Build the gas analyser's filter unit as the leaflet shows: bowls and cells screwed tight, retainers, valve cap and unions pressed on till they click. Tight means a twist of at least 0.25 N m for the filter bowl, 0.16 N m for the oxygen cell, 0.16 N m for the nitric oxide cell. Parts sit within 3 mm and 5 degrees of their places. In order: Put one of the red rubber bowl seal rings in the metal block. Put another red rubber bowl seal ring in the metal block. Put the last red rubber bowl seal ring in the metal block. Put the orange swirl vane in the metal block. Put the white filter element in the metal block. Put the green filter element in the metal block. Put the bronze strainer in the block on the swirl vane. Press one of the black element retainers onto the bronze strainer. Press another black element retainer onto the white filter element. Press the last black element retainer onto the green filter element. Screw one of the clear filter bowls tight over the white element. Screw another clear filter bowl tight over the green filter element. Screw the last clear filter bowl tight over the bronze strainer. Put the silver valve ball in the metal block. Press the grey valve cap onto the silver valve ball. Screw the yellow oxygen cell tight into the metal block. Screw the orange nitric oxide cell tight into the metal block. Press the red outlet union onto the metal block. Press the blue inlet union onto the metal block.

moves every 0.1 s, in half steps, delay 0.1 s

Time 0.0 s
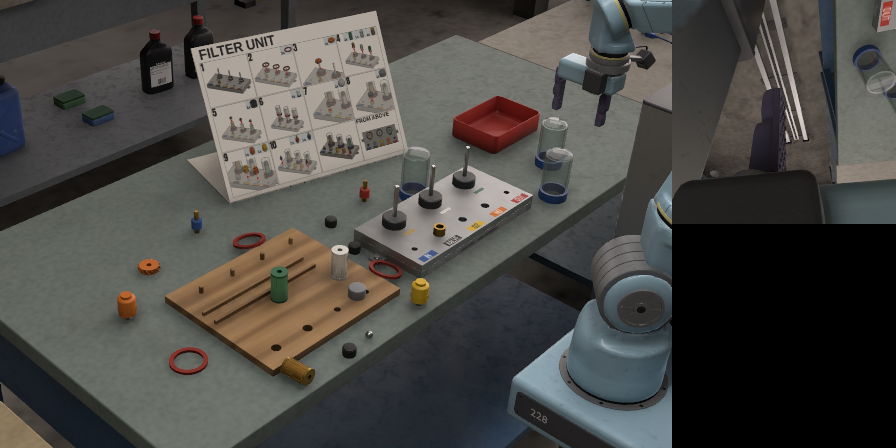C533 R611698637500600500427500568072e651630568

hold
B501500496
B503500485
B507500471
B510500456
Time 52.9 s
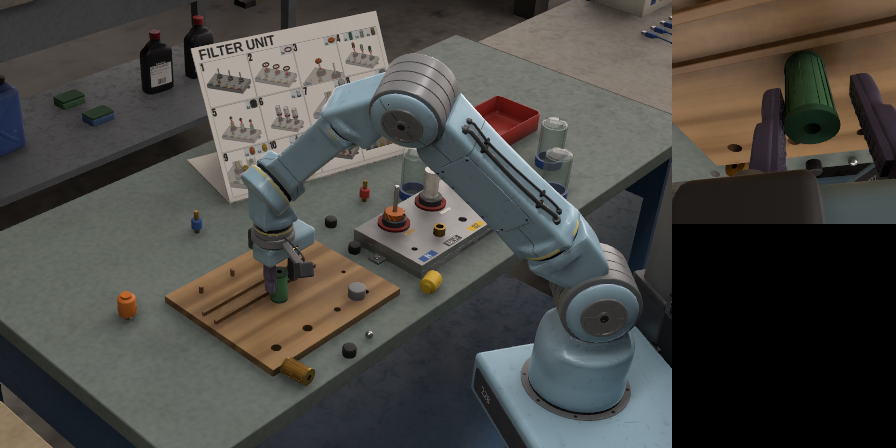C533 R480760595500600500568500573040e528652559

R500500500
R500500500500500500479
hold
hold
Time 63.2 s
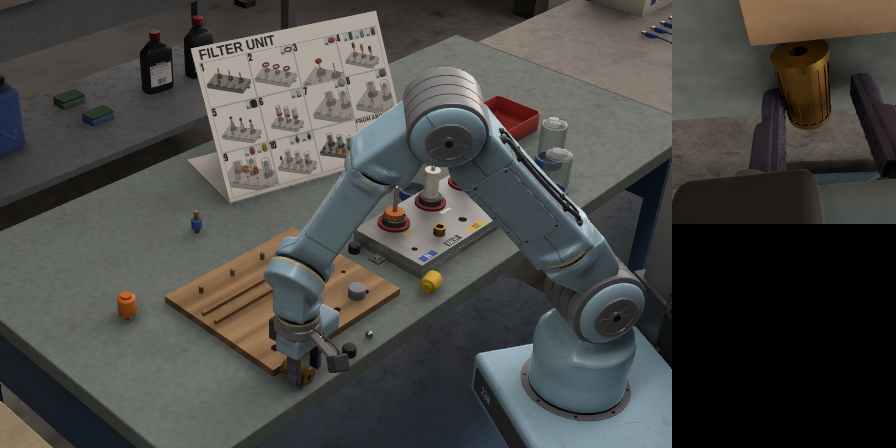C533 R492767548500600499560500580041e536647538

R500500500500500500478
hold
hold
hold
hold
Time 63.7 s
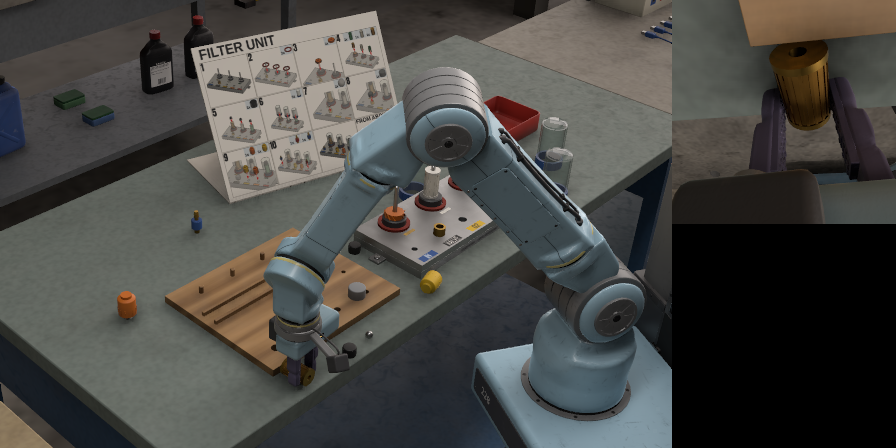C533 R492767548500600499560500580027e536647538

hold
hold
R500500500500500500490
hold
hold
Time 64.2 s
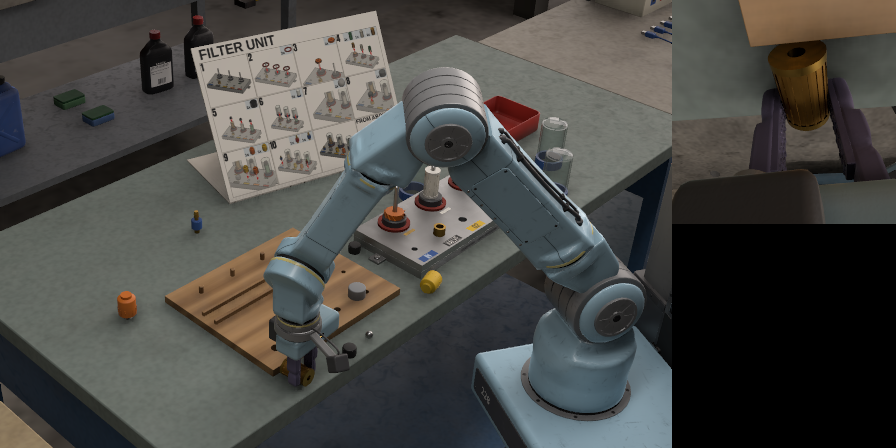C533 R492767548500600499560500580026e536647538

hold
hold
R500484500
R501470502
R499466507500504500500
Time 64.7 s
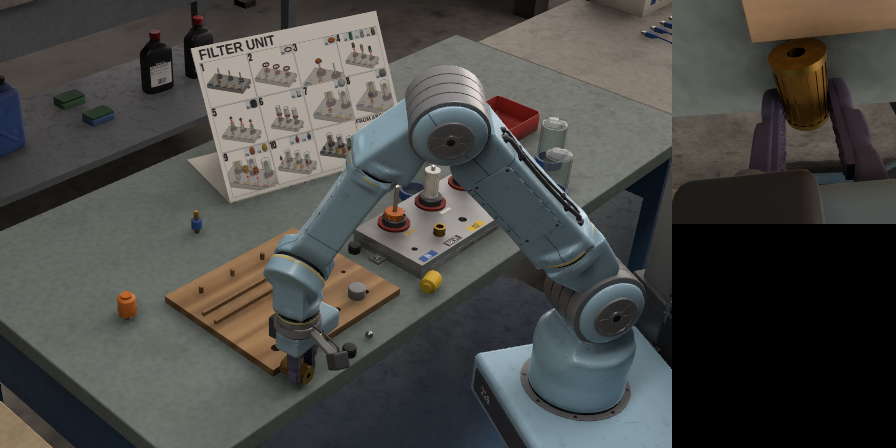C533 R492765548500600499560500580026e537647538

R494472517500510500500
R486484545500526500500
R479494575500540500500
R471500600500552500500
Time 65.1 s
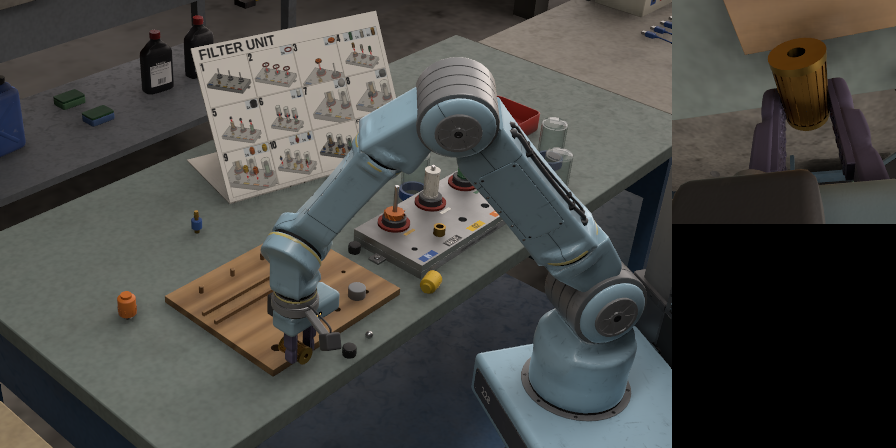C533 R490760555500600499570500571026e539644539

R469500611502558499500
R472500602502554499500
R477502582500544500500
R486506551500528500500
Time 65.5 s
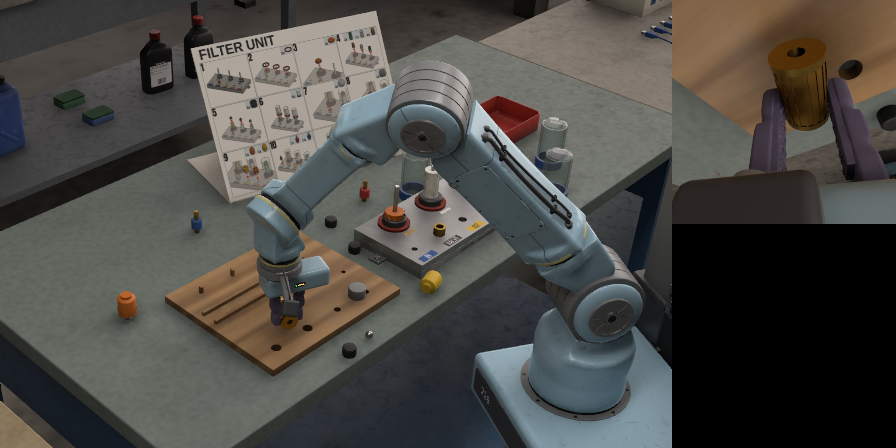C533 R483760577500600500592500539026e532649546

R493510525500514500500
R498508505
R501504502
hold
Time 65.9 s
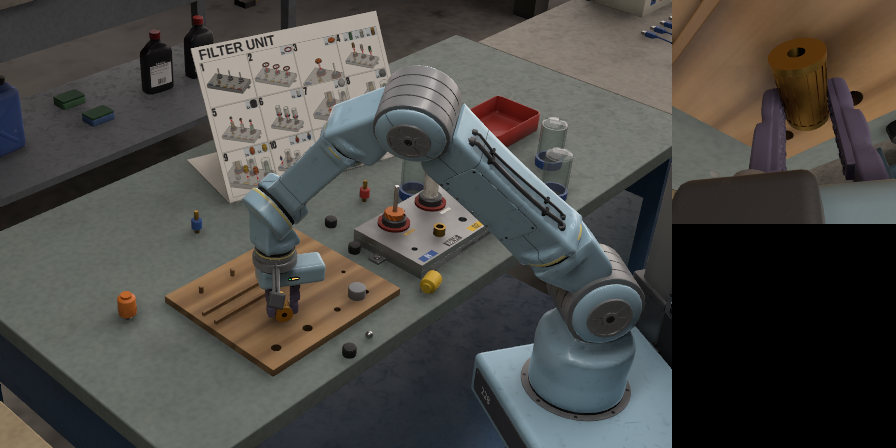C533 R482762582500600500596500530026e529652549

hold
hold
R500504500
R500508500
R500512500
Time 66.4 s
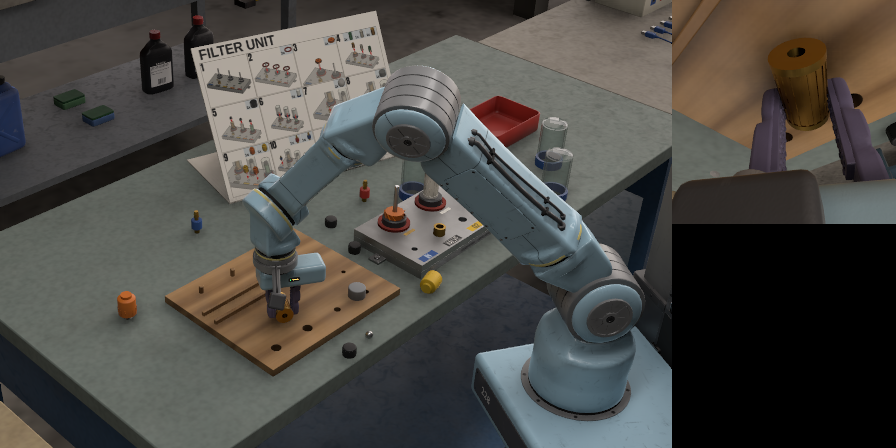C533 R482763582500600500595500530026e529652549

R502510499
hold
R500500500
hold
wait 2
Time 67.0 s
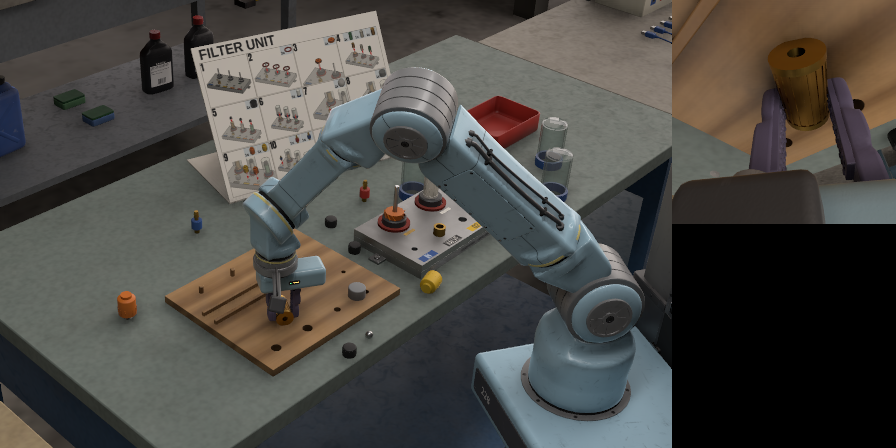C533 R482764582500600500595500530026e528653550

hold
hold
R497500499500500500514
hold
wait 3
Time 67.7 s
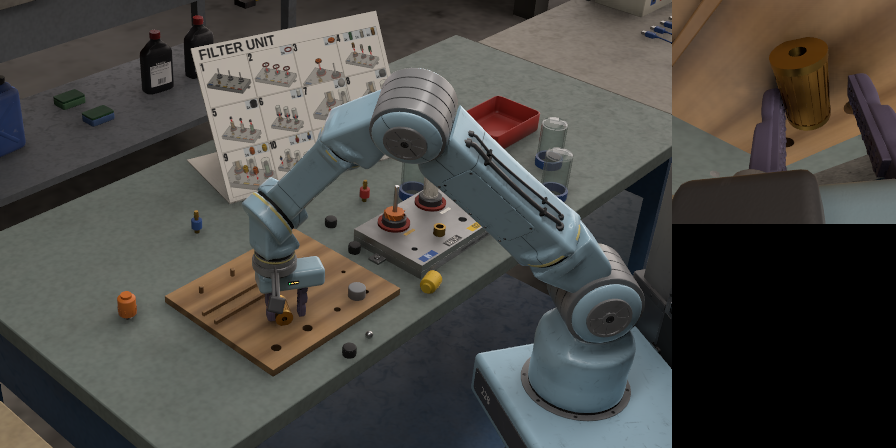C533 R481764582500600500595500530040e528653550

R500486500
R500470500
R500456500505500502500
R498452501512500504500
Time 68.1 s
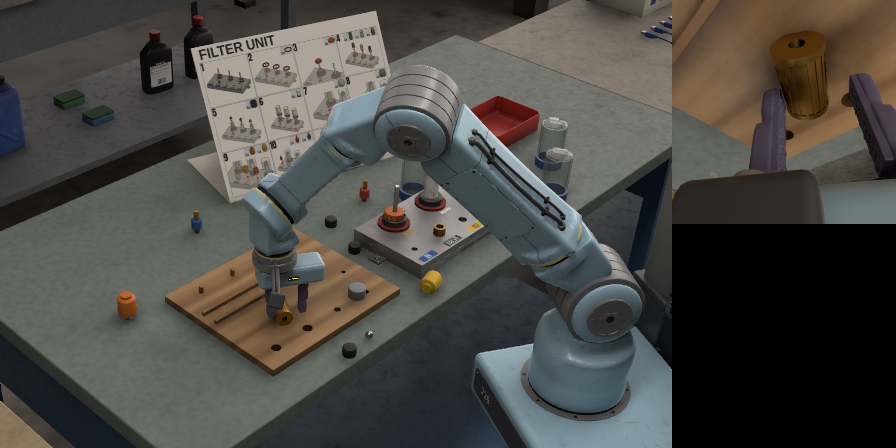C533 R481761582500600500595500530040e529652549

R500468500529500508500
R499490503546502514500
R496500501558502516500e508522387
R494500502558500516500e503536384
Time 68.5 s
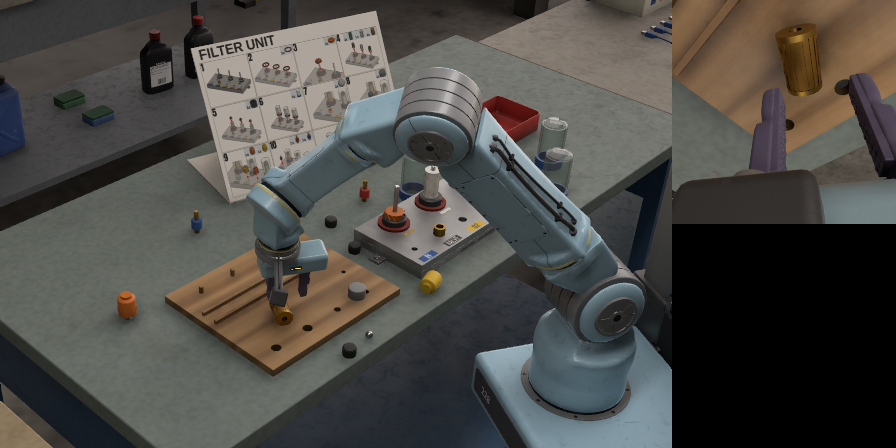C533 R481754582494598521596500529040e535649537

R496500501542500513500
R498500501523500508500
R499500503512500504500
hold
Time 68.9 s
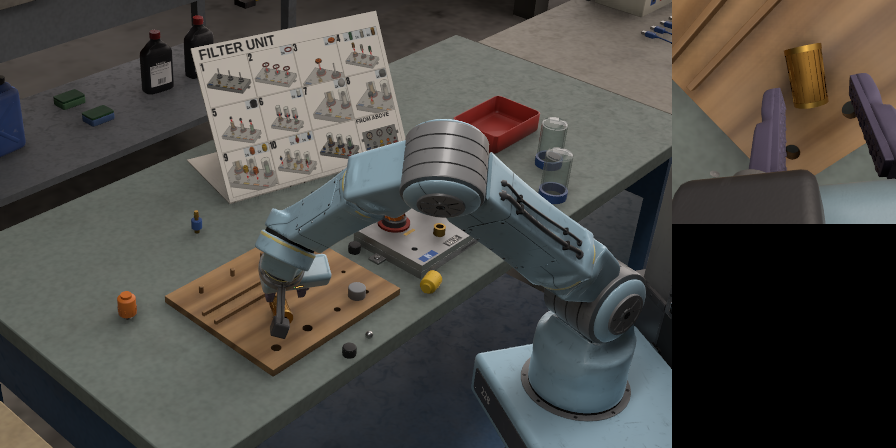C533 R481754583485586549596500529040e535655519

hold
hold
R498508505
R497518508
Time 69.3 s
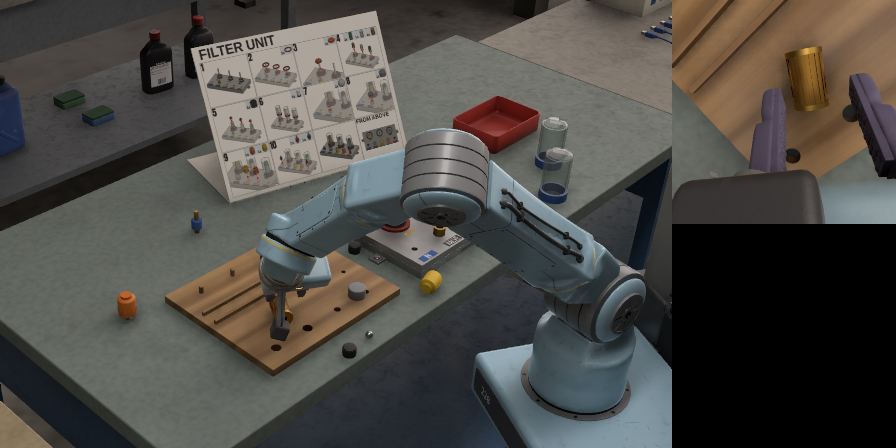C533 R480754583484585551596500529040e535656517

R497536508
R501548502
R503542501
R503526501
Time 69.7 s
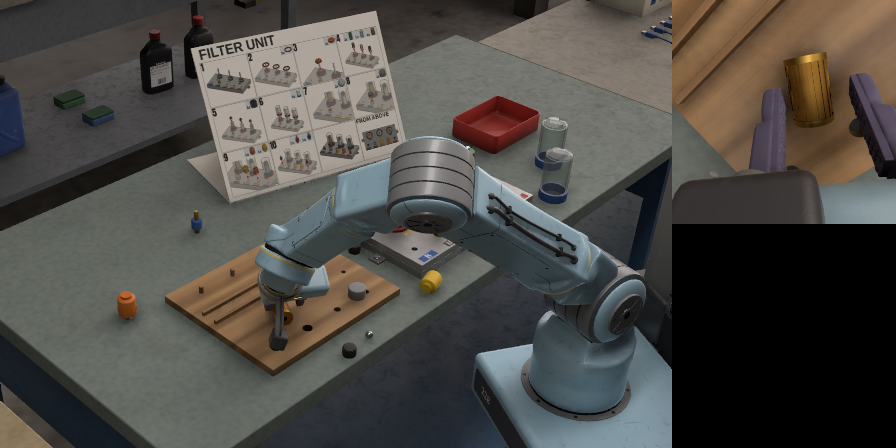C533 R480761584484585551596500529040e531660517

R503512501
hold
hold
R502500499500500500479
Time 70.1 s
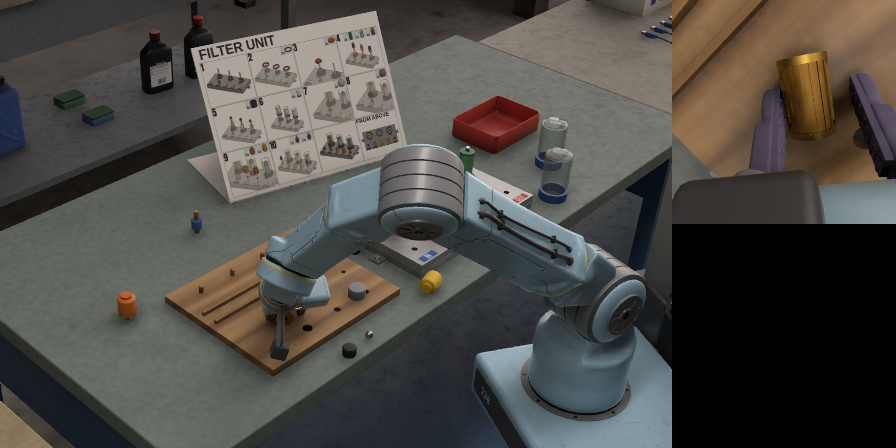C533 R480764584484585551596500529040e529662518

hold
hold
hold
hold
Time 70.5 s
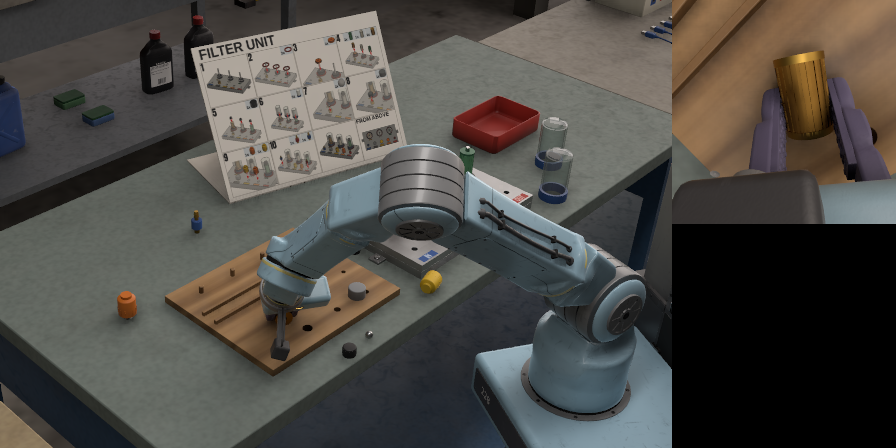C533 R481764584484585551596500529026e529662518

hold
hold
R500500500500500500490
hold
hold
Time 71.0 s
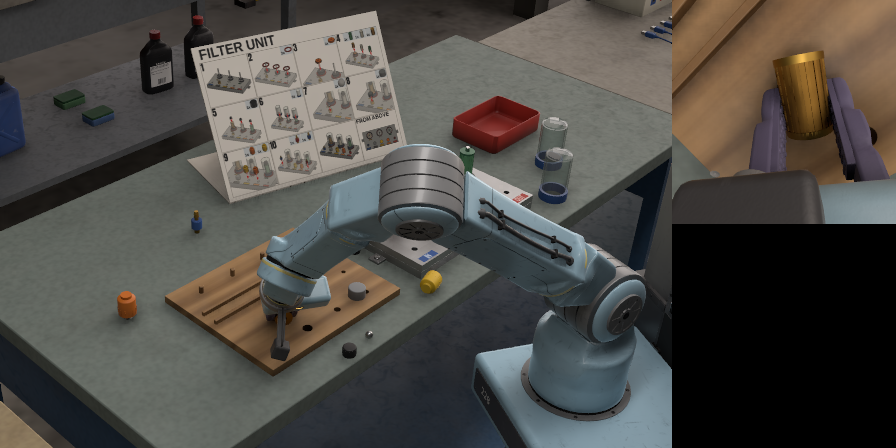C533 R481764584484585551596500529026e529662518

hold
hold
R501482502499500498500
R505460507497498497500
R517436521485490495500e542430561
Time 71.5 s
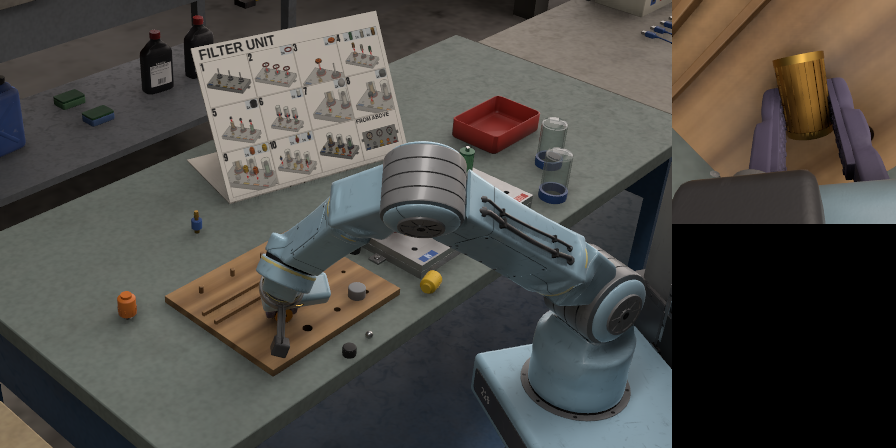C533 R481762584485585551595499530026e530661518

R531422539473482491500e559406604
R542420552467478487500e565408620
R545430553465474484500e560428618
R546438555465472482500e556446613
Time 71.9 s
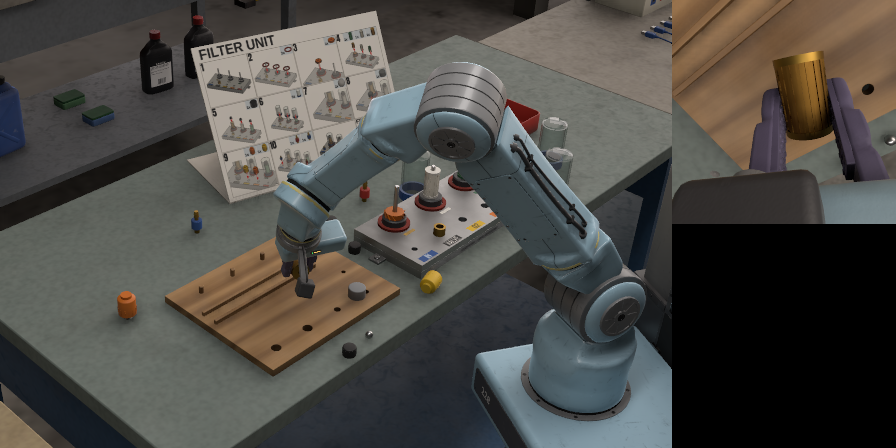C533 R488746593487594531591499542026e540645536

R548444554465472482500e546464600
R552454559463472478500
R553468563461470473500
R555478566462470470500
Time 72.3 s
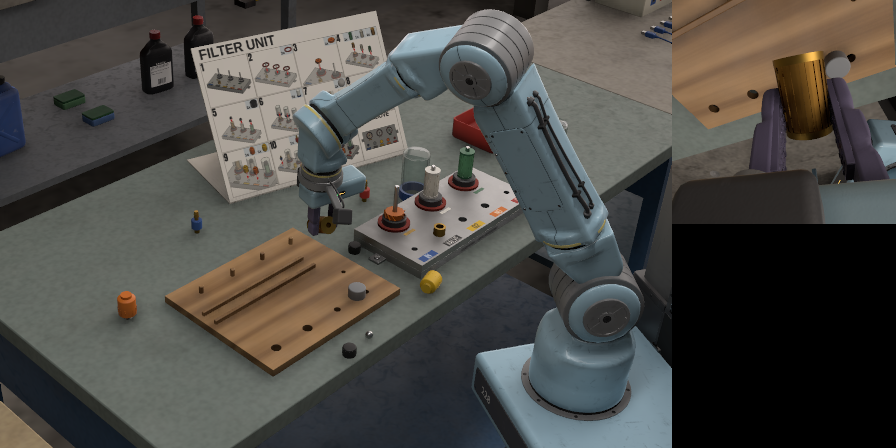C533 R498735605498600503579499561026e550636558

R561488571462466464500
R567496576462464459500
R571500586462460453500
R578500592463458446500
